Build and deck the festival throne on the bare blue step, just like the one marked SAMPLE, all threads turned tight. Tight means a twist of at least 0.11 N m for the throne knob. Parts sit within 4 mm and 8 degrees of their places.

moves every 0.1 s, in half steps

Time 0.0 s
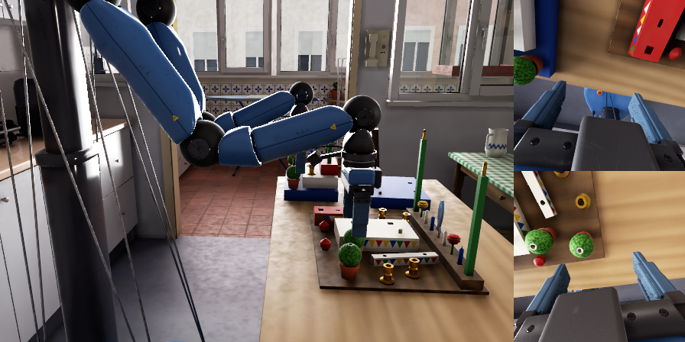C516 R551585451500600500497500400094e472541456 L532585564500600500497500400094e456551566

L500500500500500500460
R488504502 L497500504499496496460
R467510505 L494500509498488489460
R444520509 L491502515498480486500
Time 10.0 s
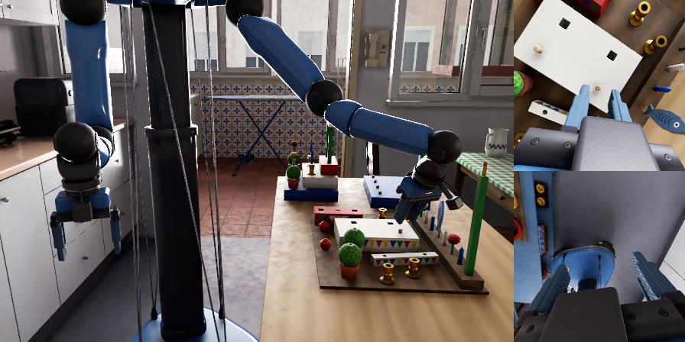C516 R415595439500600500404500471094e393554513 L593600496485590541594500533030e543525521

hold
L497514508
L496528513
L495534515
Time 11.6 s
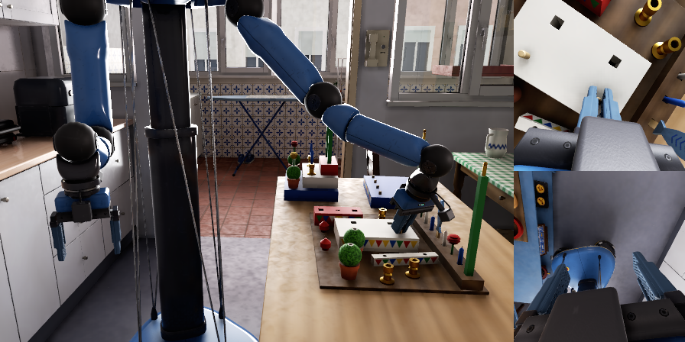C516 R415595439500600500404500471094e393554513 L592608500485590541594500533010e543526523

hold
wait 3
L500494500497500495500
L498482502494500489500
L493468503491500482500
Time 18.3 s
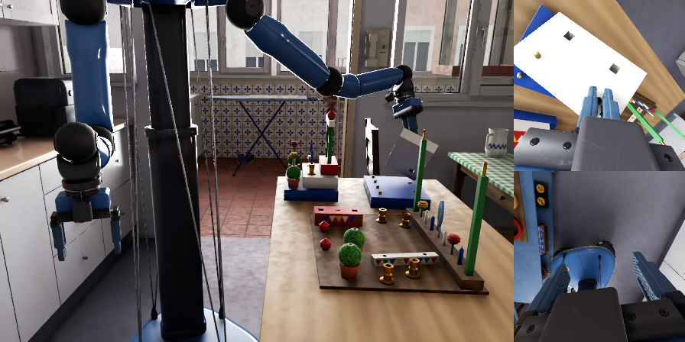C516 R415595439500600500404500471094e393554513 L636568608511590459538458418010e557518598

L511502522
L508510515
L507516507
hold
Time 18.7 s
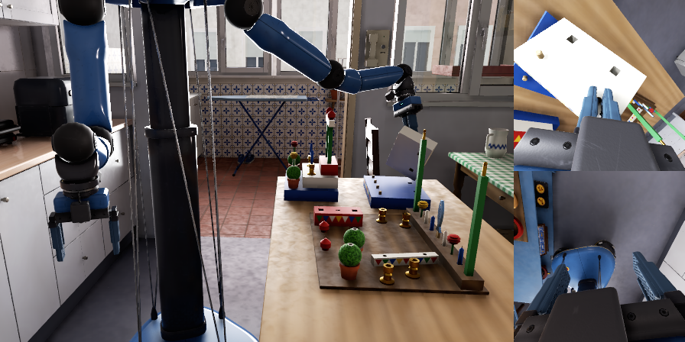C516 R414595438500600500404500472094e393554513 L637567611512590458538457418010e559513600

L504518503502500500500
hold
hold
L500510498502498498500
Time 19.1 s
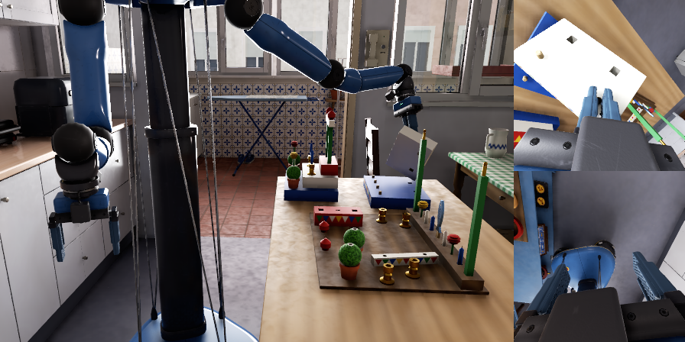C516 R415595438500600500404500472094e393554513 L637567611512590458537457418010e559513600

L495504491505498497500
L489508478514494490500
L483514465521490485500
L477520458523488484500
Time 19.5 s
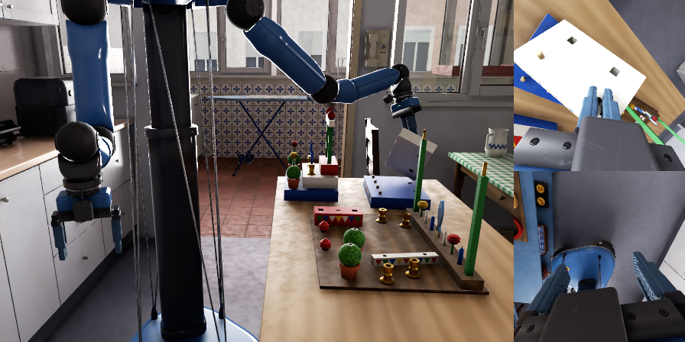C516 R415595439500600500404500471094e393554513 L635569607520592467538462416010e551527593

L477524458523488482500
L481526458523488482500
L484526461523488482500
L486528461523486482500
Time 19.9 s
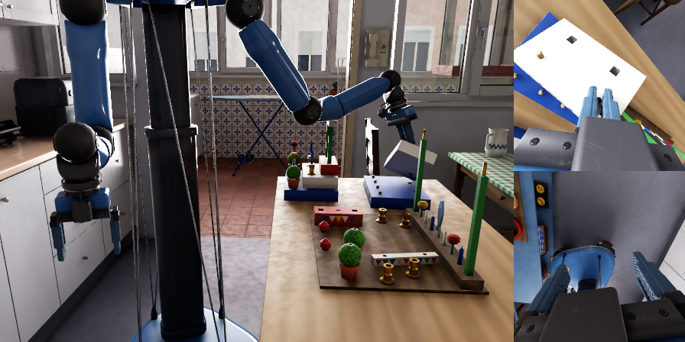C516 R415595438500600500404500472094e393554513 L630574598535593487542472413010e537542581

L486532463523486482500
L488532464521488481500
L490532464521488481500
L491532466523488482500
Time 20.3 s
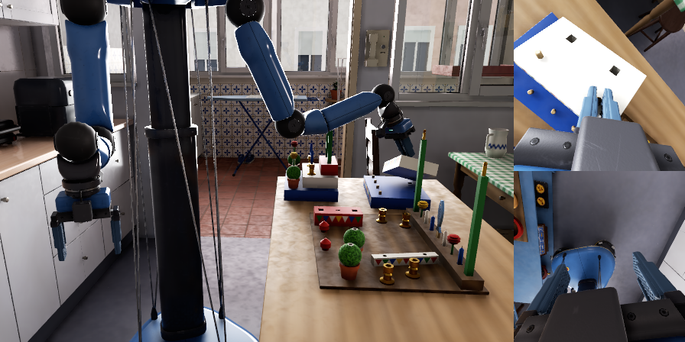C516 R415595439500600500404500471094e393554513 L628581591547588505547480414010e523550571

L495534469523488482500
L497538471523488482500
L498538473523488482500
L499524482514492488500
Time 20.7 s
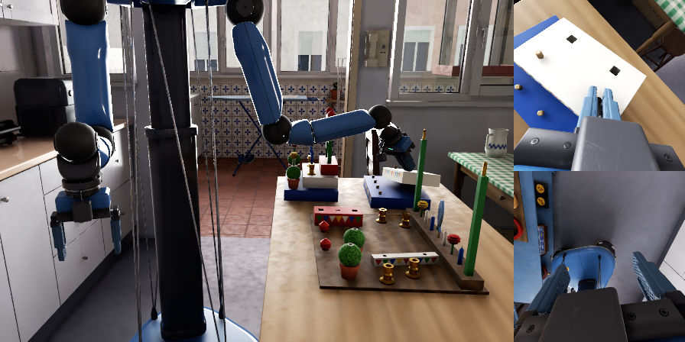C516 R415595439500600500404500471094e393554513 L627591583559576529554490416010e513553565

L499508492505498495500
hold
hold
L499500508500502500500
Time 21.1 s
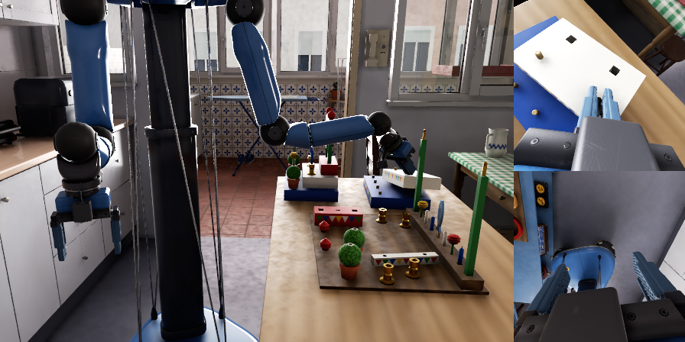C516 R415595439500600500404500471094e393554513 L627592582560574531554491416010e512554565

L500502512502504500500
L503504517504504499500
L507506519
L505506517504500499500
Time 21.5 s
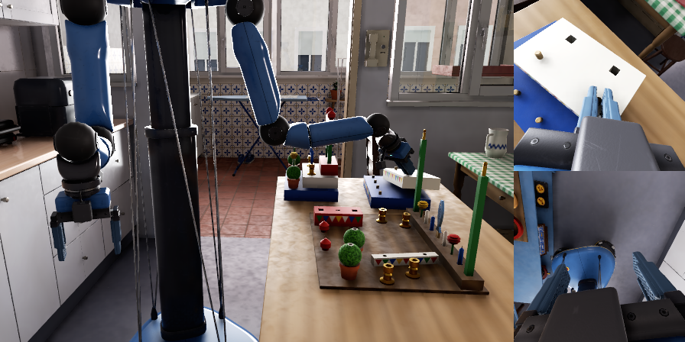C516 R415595439500600500404500472094e393554513 L628593586561573531552492415010e512554566

L502504514504502499500
L490504513504510499500
L476504512505518497500
L471506514505518497500
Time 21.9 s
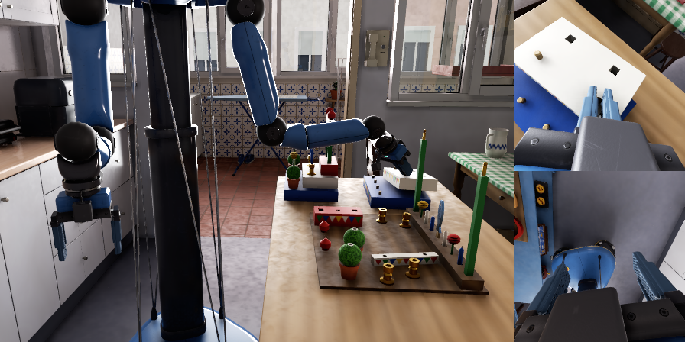C516 R415595439500600500404500471094e393554513 L627595588564571529547494412010e508554566

L476506512505516497500
L485512506509510493500
L490518498511504494500
L495516495509500495500
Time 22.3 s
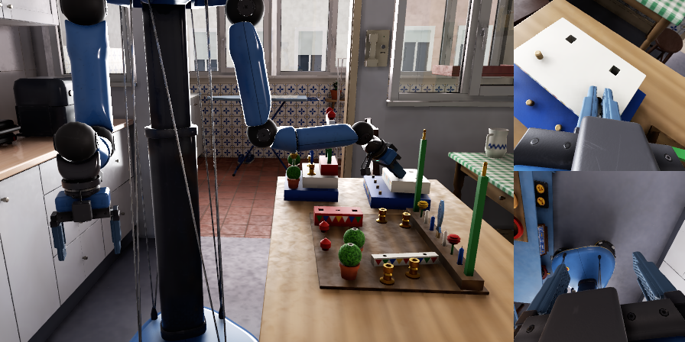C516 R415595439500600500404500472094e393554513 L622598590570567527538498407010e502556566

L497512495505500495500
hold
L496502497500500500500
L498502500
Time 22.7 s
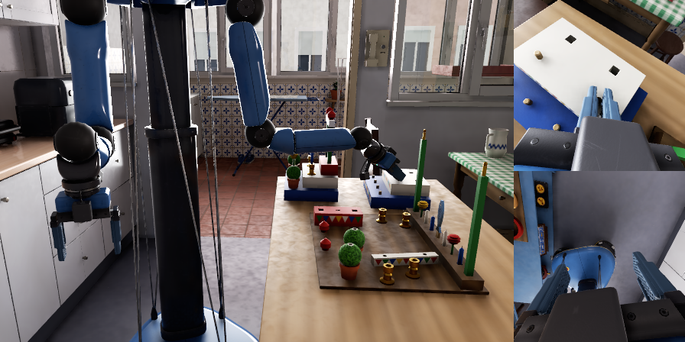C516 R415595439500600500404500471094e393554513 L622599589571564529538500407010e501556566

hold
L500502500500500500514
hold
hold
hold
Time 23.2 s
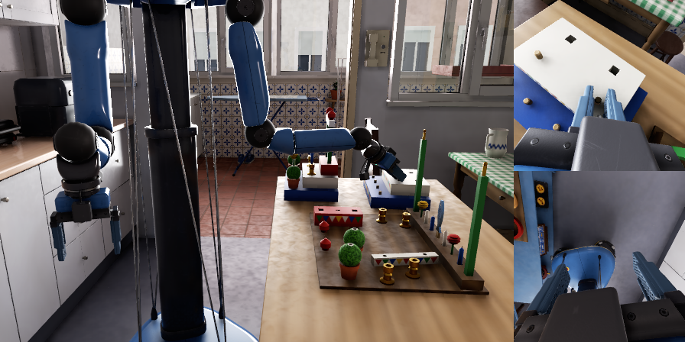C516 R415595439500600500404500471094e393554513 L622599589571564529538500407019e501556566

L500502500
hold
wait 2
L481486493
L460466485499502504540
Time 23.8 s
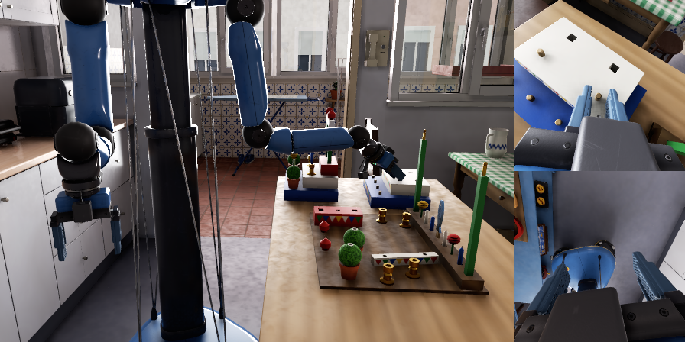C516 R415595439500600500404500471094e393554513 L620598588571564529538500407024e499556566

L441450474496506512540
L431442464493510519540
L424444455492514525540
L423450449489516529540
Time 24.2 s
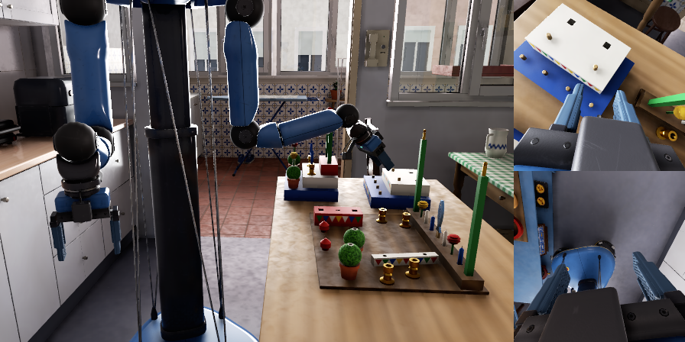C516 R415595439500600500404500472094e393554513 L603585579562576519529500404053e490556565

L425458441491516531534
L426468433493516531500
L425482427493518533500
L424494423493518533500
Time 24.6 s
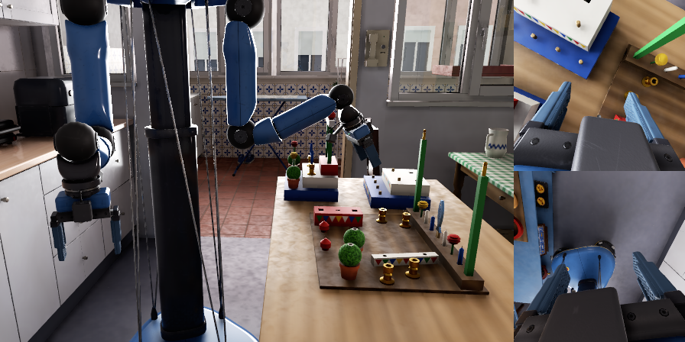C516 R415595439500600500404500471094e393554513 L587579564544589507517500401080e487556565

L426510421495516532500
L428526421497516532500
L433544426496518534500
L440560433496518534500
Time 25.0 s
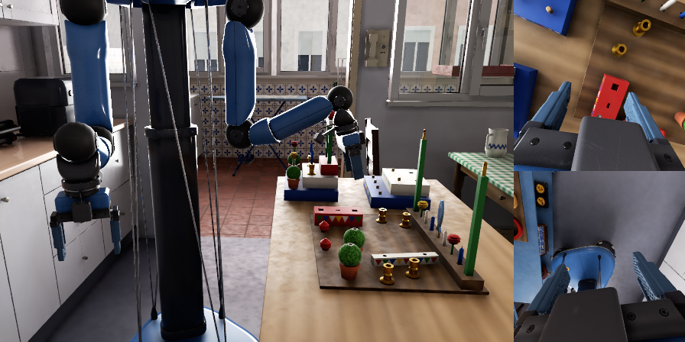C516 R415595439500600500404500471094e393554513 L573585549525597502506500400080e486556566

L451574443498516534500
L459580455499516532500
L474572473500512522500
L487558490500506514500
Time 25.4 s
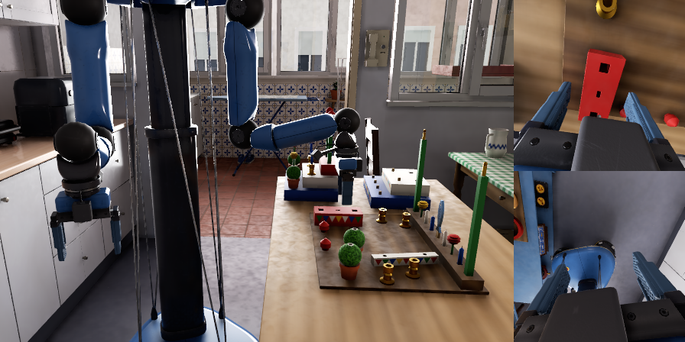C516 R415595439500600500404500471094e393554513 L564603539502600500494500400080e488556566

L494532497
L500508500500502502500
hold
hold
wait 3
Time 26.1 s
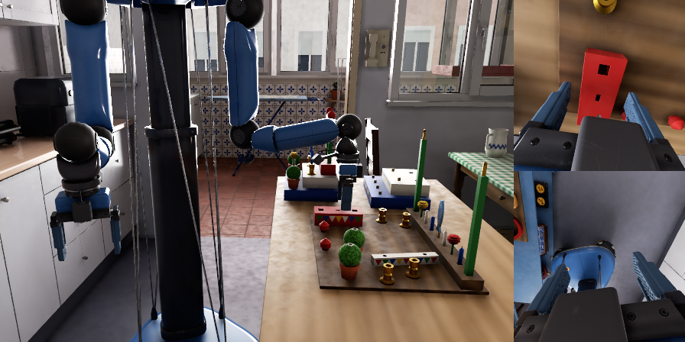C516 R415595439500600500404500471094e393554513 L564606539500600500493500400080e489556566

L500500500
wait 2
L502516500
L502534498
L500540498
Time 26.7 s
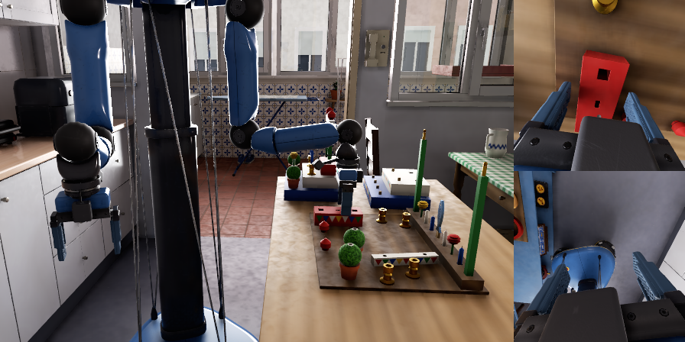C516 R415595439500600500404500471094e393554513 L564611539500600500493500400080e489556566

L500536500
L500528500
L500518500
L500508500
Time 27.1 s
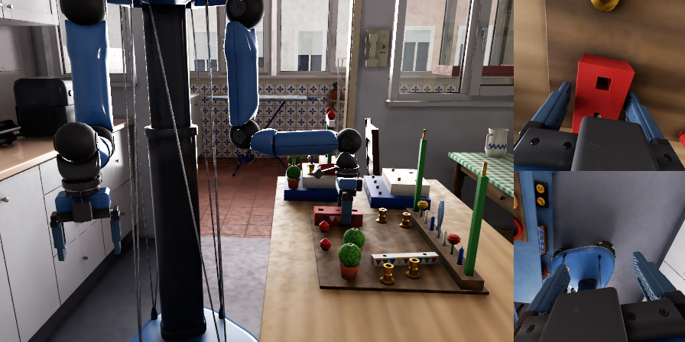C516 R415595439500600500404500471094e393554513 L564616539500600500493500400080e489556566

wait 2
L500500500500500500460
L500500500500500500460
L500498500500500500460
hold
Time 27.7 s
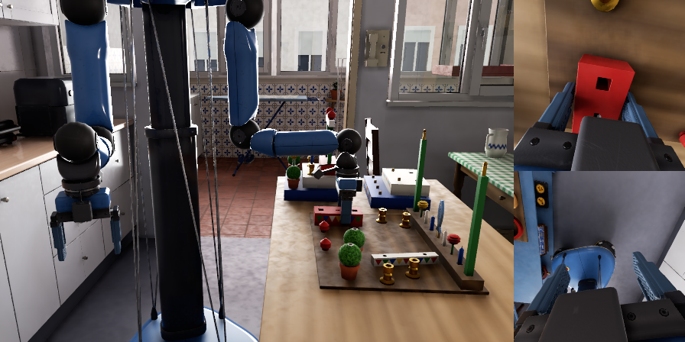C516 R415595439500600500404500471094e393554513 L564616539500600500493500400062e489556566

L500500500500500500460
L500500500500500500490
L500500500500500500490
L500500500500500500490
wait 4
L504478503500506500500
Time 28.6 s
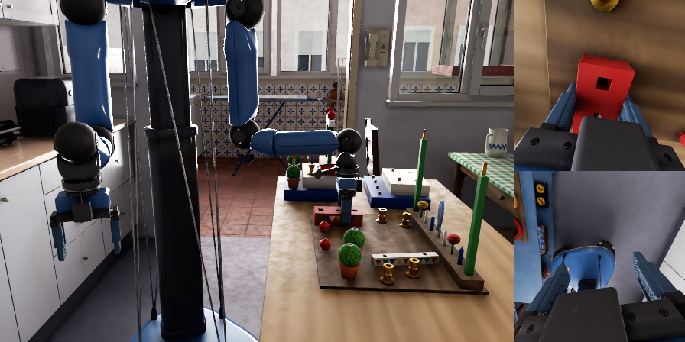C516 R415595439500600500404500471094e393554513 L564616539500600500493500400060e489556566

L509454506500512498500
L527440510500522498500
L544438517500532500500
L555442523500534498500
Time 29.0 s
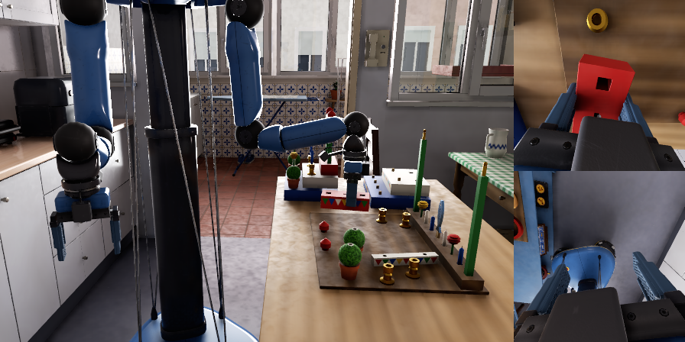C516 R415595439500600500404500471094e393554513 L571603542501600500473500404060e493556564

L560450528500536498500
L564454531500536498500
L563458535500534498500
L563462537502536498500
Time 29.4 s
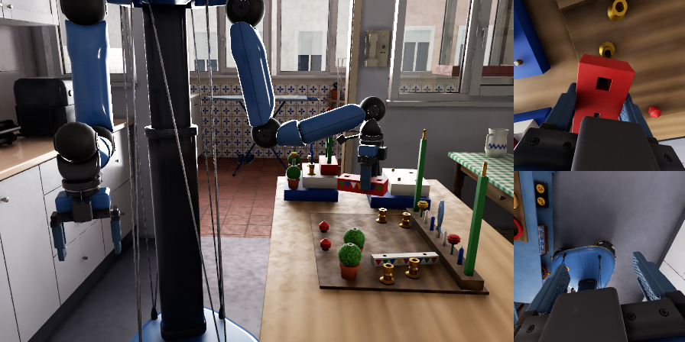C516 R415595439500600500404500471094e393554513 L585593549502600499448500415060e506555562

L565466539502536498500
L564470543502534498500
L564472545502536498500
L566476545502536500500
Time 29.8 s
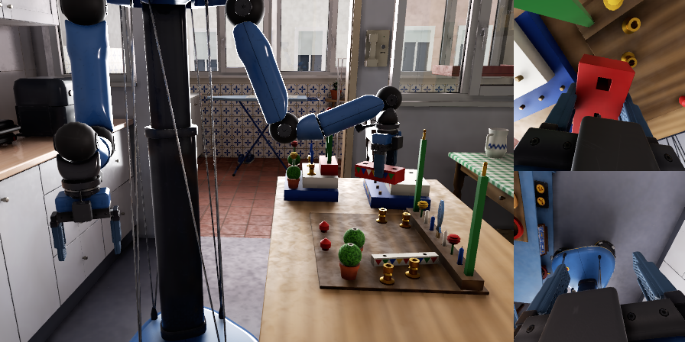C516 R415595439500600500404500471094e393554513 L600587559503600500426502433060e520551563

L565478547502536500500
L563482551502536500500
L560486552502534500500
L560488554502534500500
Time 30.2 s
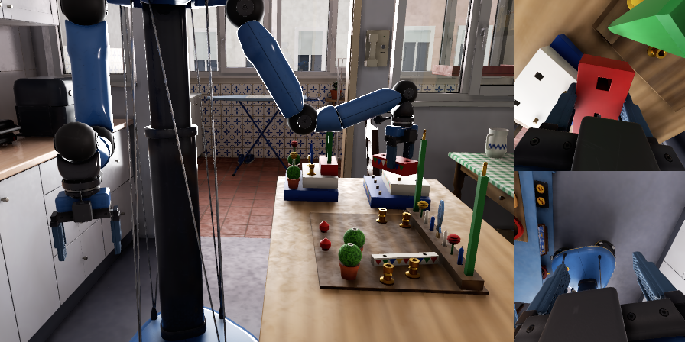C516 R415595439500600500404500471094e393554513 L612584569502600500412502452060e534545566

L560492556500536500500
L559496558500536500500
L557502558502536500500
L553508559502536500500
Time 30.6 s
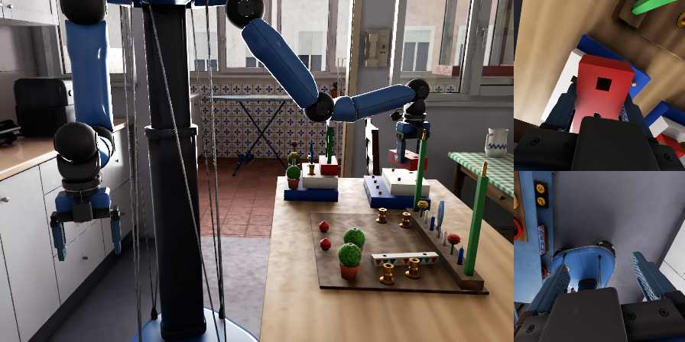C516 R415595439500600500404500471094e393554513 L627584583501600500402501482060e546536572

L551516559500536500500
L547526556500534500500
L540536553502532500500
L526540537502526500500
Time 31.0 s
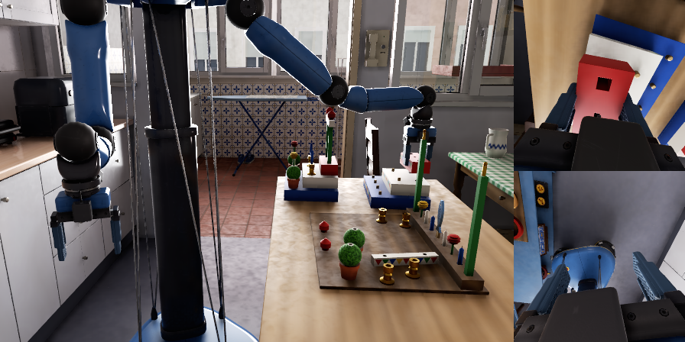C516 R415595439500600500404500471094e393554513 L637591596499600500400499507060e558524579

L513538518500518498500
L503524505500510498500
hold
hold
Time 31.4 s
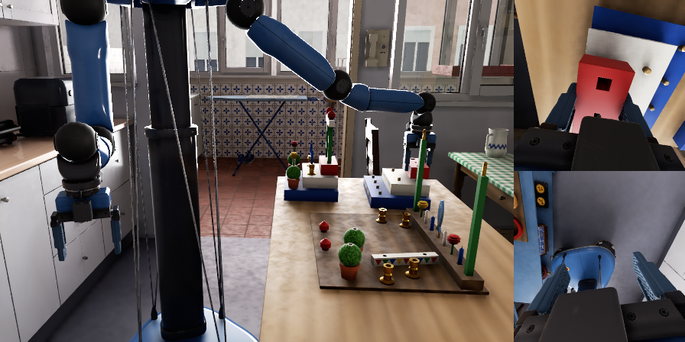C516 R415595439500600500404500471094e393554513 L638595597500600500401500514060e561520580

hold
L498508500
L498516498502498500500
L498514498
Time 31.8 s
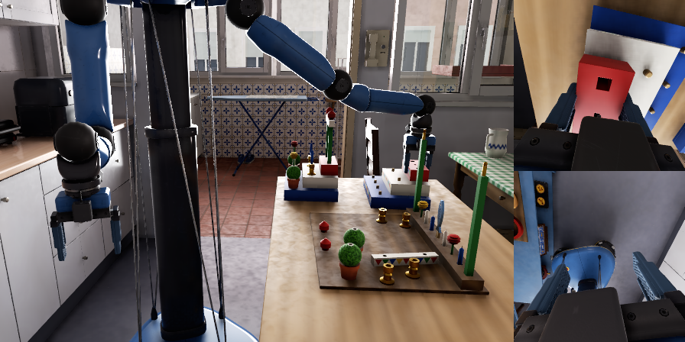C516 R415595439500600500404500471094e393554513 L637598596500600501401500513060e561520580

L500508500
hold
hold
hold
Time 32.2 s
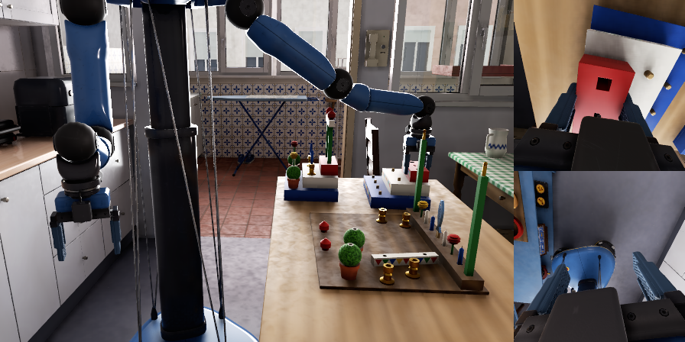C516 R415595439500600500404500471094e393554513 L637598597500600501401500513060e562519580

hold
L500502500500500500514
hold
hold
hold
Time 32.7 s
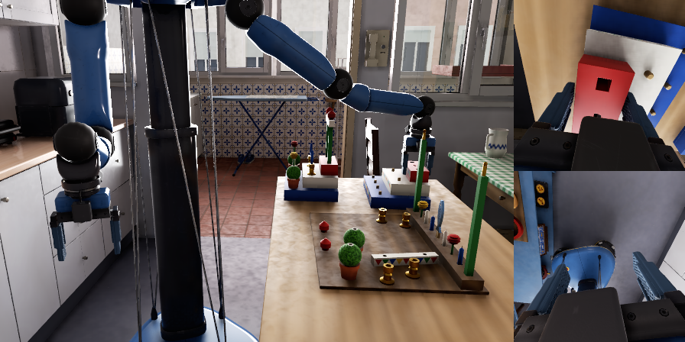C516 R415595439500600500404500471094e393554513 L637599597500600501401500513074e562519580

L500500500
hold
hold
hold
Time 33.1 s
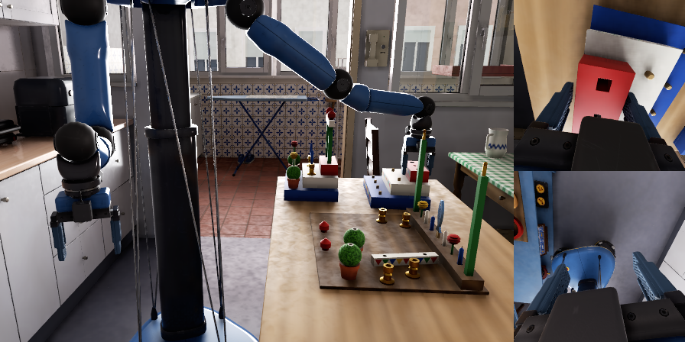C516 R415595439500600500404500471094e393554513 L637599597500600501401500513074e562520580

L500472500
L498448500
L494448497
L487456492500502500460
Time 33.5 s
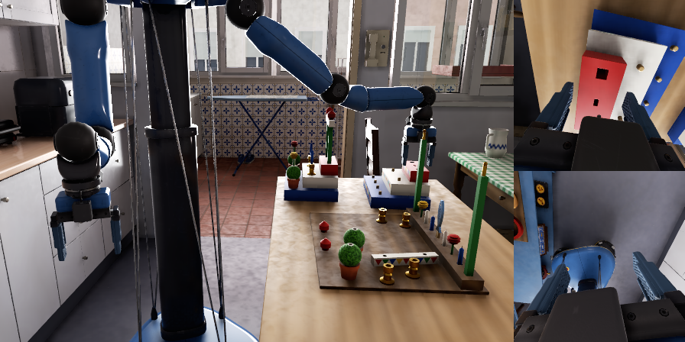C516 R415595439500600500404500471094e393554513 L637589596500600501401500513074e559523580

L463472478500502500460
L440486460500504500460
L426496443500504500460
L420498434500504500472
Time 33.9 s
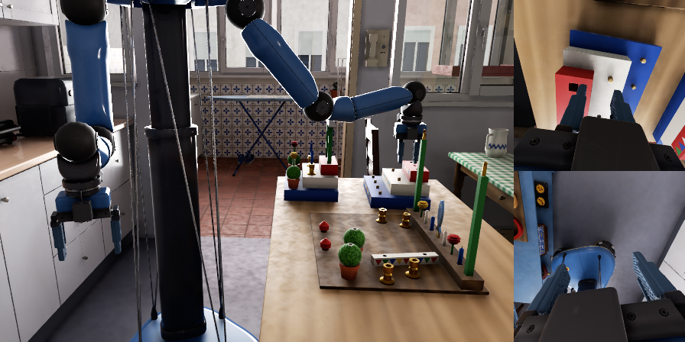C516 R415595439500600500404500471094e393554513 L623586586501600501401501516034e546536575

L421502428500506500500
L425506425500506500500
L430508420498504500500
L435508414498504500500
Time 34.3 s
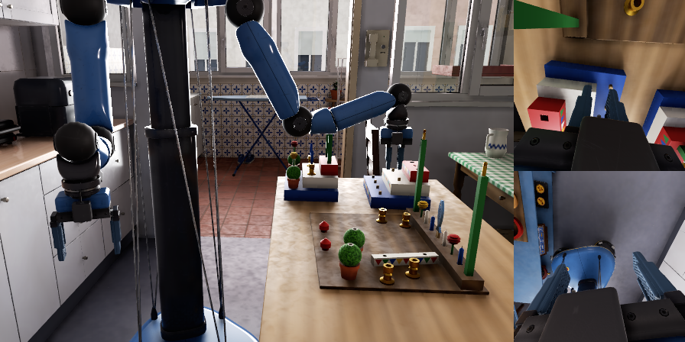C516 R415595439500600500404500472094e393554513 L609586571502600501402502519024e530547567

L440508411500506502500
L446510408500506502500
L453510405498504502500
L457510404498504500500
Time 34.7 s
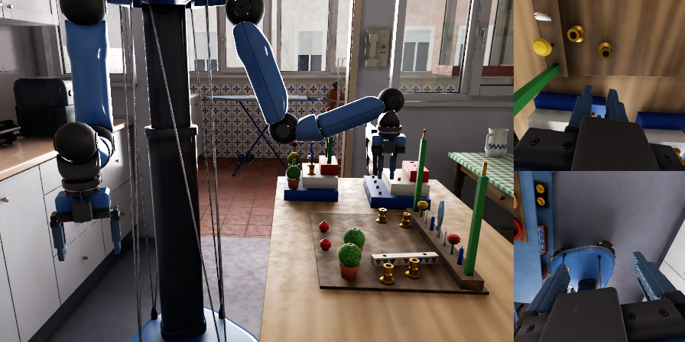C516 R415595439500600500404500471094e393554513 L597588551502600500403502523024e519551561

L464510401498506500500
L470510400500506502500
L476510399500504502500
L483510396498504502500
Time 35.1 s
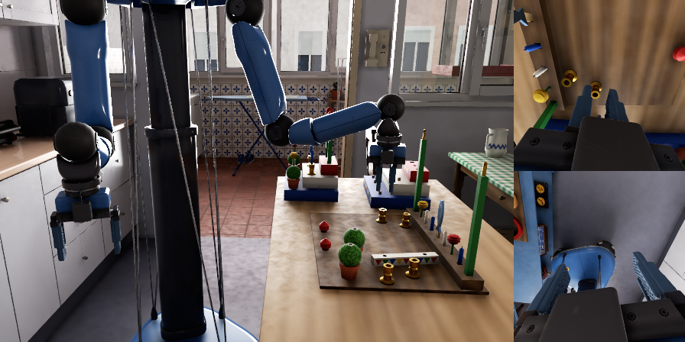C516 R415595439500600500404500471094e393554513 L589591525501600500404501527024e516552555

L491508395498506502500
L495510396
L501510395500504500500
L507508394500506500500
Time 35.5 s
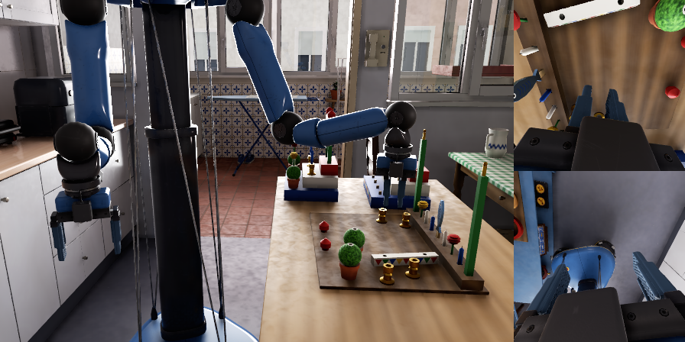C516 R415595439500600500404500471094e393554513 L589593502501600501405501531024e521549546

L515508397498506502500
L519508398498506502500
L525508399
L530508404498504500500
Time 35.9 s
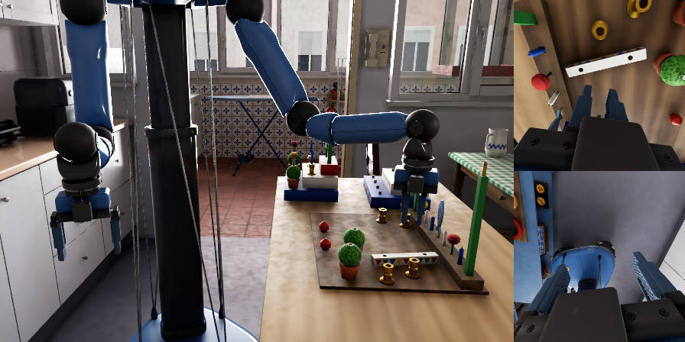C516 R415595439500600500404500471094e393554513 L593596479500600500406500534024e531540532

L529506422498504500500
L526502443500504500500
L515500470
hold
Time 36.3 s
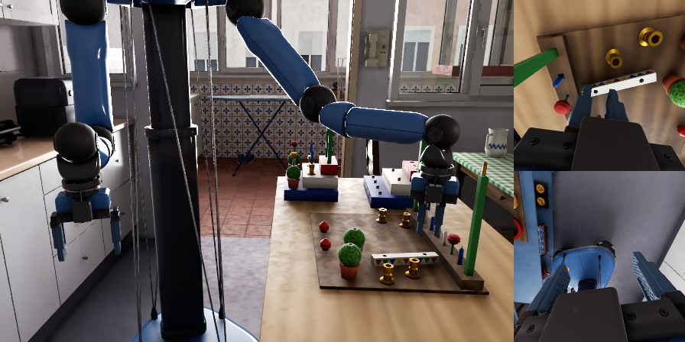C516 R415595438500600500404500471094e393554513 L598596468499600501407499537024e539528521

hold
L502498502
hold
R500498500
